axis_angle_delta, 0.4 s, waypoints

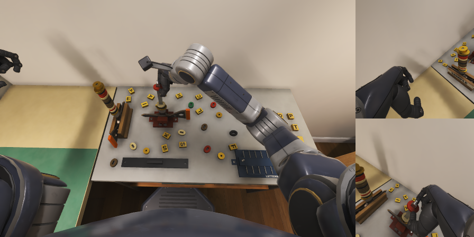R 468 72 988, -7 32 -94, 98 19 0, 12, tips 18 28 107, 18 64 108, 6 46 62, -10 43 56, -22 42 51. L 419 499 1079, -1 -9 -100, -98 18 0, 26, tips 16 -19 107, 16 -75 108, 6 -44 74, -10 -40 66, -21 -39 59. Base. Head 1 60. Camera 100 3 1414, 50 1 -87, 2 -100 0

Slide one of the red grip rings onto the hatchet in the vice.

right position: 0.0 0.1 -6.2; rotation: 0.98 0.18 0.00 3.5; gripper: 0.0; thumb: -0.1 0.2 -0.2; index: 0.1 -0.6 -0.3; middle: 0.0 0.0 0.0; ring: 0.0 0.0 0.0; little: 0.0 0.0 0.0
left position: 0.0 0.0 0.0; rotation: -0.90 0.38 -0.20 0.1; gripper: 2.5; thumb: 0.0 0.0 0.1; index: 0.0 0.0 0.0; middle: 0.0 0.0 0.0; ring: 0.0 0.0 0.0; little: 0.0 0.0 0.0
base: 0.0 0.0 0.0
